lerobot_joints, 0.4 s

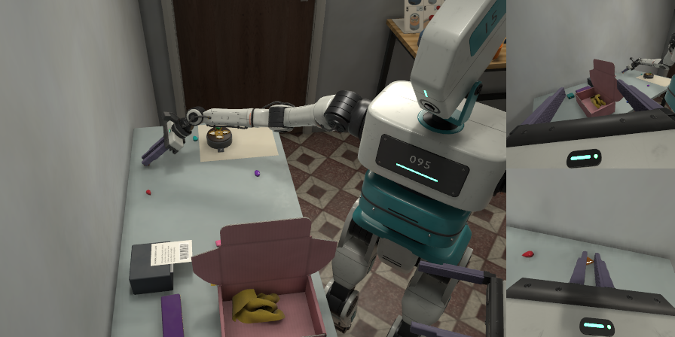R joints -27 50 57 53 -104 40 -36, 241 -894 26, 58 -51 -64, -66 -75 0, 18. L joints 11 31 12 123 -74 77 -36, 409 129 318, 27 -96 -12, -96 -27 6, 128. Torso joints 377. Base. Camera 989 148 1085, -60 -44 -67, -60 80 0
{"right_j1.pos": -27.2, "right_j2.pos": 49.8, "right_j3.pos": 57.3, "right_j4.pos": 52.9, "right_j5.pos": -104.1, "right_j6.pos": 40.2, "right_j7.pos": -35.8, "right_grip.pos": 14, "left_j1.pos": 11.3, "left_j2.pos": 30.8, "left_j3.pos": 12.3, "left_j4.pos": 123.4, "left_j5.pos": -74.2, "left_j6.pos": 77.4, "left_j7.pos": -36.4, "left_grip.pos": 100, "t1.pos": 377.5, "forward.pos": 0.0, "left.pos": 0.0, "turn_left.pos": 0.0}

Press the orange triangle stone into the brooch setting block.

{"right_j1.pos": -30.0, "right_j2.pos": 50.4, "right_j3.pos": 59.0, "right_j4.pos": 55.9, "right_j5.pos": -104.9, "right_j6.pos": 41.5, "right_j7.pos": -32.3, "right_grip.pos": 0, "left_j1.pos": 11.3, "left_j2.pos": 30.8, "left_j3.pos": 12.4, "left_j4.pos": 123.4, "left_j5.pos": -74.2, "left_j6.pos": 77.4, "left_j7.pos": -36.4, "left_grip.pos": 100, "t1.pos": 377.5, "forward.pos": -0.1, "left.pos": 0.0, "turn_left.pos": 0.0}
